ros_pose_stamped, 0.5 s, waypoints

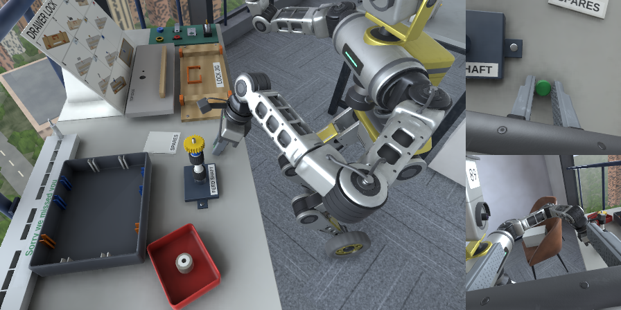R 343 -206 335, -10 99 -7, 99 10 -4, 110. L 498 140 17, 40 -7 -91, -18 -98 0, 23. Base. Camera 520 637 564, -8 -64 -76, -99 14 -1
right_pose: {position: {x: 0.3429, y: -0.2065, z: 0.3346}, orientation: {x: -0.499, y: -0.534, z: -0.447, w: 0.515}}
right_gripper: {position: 0.1100}
left_pose: {position: {x: 0.4981, y: 0.1395, z: 0.0168}, orientation: {x: 0.974, y: -0.087, z: 0.208, w: 0.019}}
left_gripper: {position: 0.0229}
base: {forward: 0.0000, left: 0.0000, turn_left: 0.000}

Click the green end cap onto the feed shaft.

right_pose: {position: {x: 0.3428, y: -0.2064, z: 0.3346}, orientation: {x: -0.499, y: -0.534, z: -0.447, w: 0.515}}
left_pose: {position: {x: 0.4977, y: 0.1398, z: 0.0368}, orientation: {x: 0.974, y: -0.086, z: 0.208, w: 0.018}}
left_gripper: {position: 0.0001}
base: {forward: -0.0003, left: 0.0000, turn_left: 0.000}
